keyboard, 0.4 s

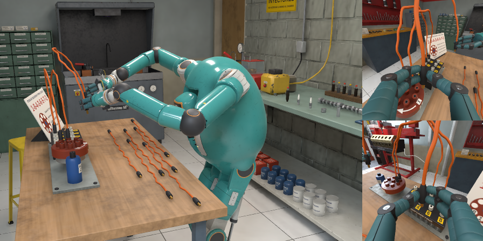R -460 329 1824, -61 33 -72, -77 -8 63, 10, tips 0 -14 145, 12 15 146, -12 12 146. L -392 315 1529, -74 31 60, 63 0 78, 10, tips 0 15 145, 12 -11 146, -12 -11 146. Base. Camera 595, 0 25 97, 100 1 0

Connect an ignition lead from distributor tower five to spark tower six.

R> a16 f26 s5 k2 e4 j3 x10 L> a29 f20 s17 i2 q2 j3 x10
